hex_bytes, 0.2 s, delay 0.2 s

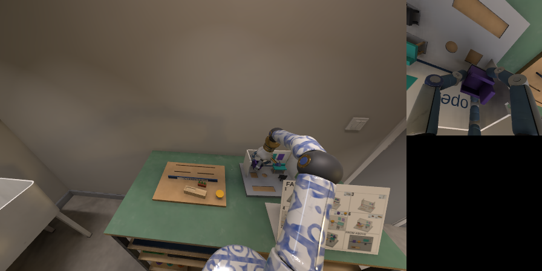R 341 640 583, -11 99 11, -99 -12 4, 45, tips 0 -23 146, 29 18 147, -29 18 147. Base. Camera 1622, 0 58 81, 100 0 0

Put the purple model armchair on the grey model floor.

8107F0873800800800CA0800800800800800800800800800800800800
